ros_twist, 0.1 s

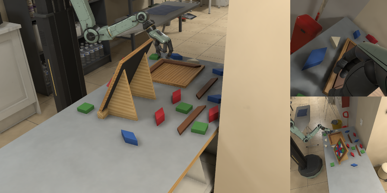R 574 212 51, 0 0 -100, 100 7 0, 38, tips 19 28 149, 31 85 150, 8 85 150, -14 48 80. Base. Camera 1497 -1314 755, -51 71 -49, 83 55 -5

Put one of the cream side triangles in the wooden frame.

twist: {linear: {x: -0.018, y: -0.057, z: 0.016}, angular: {x: 0.00, y: 0.00, z: 0.04}}
gripper: {position: 0.039}
thumb: {thumb_x: 0.000, thumb_y: 0.000, thumb_z: 0.000}
index: {index_x: 0.000, index_y: 0.010, index_z: 0.000}
middle: {middle_x: 0.000, middle_y: 0.014, middle_z: 0.003}
ring: {ring_x: 0.000, ring_y: 0.000, ring_z: 0.000}
cmd_vel: {linear: {x: 0.000, y: 0.000}, angular: {z: 0.00}}
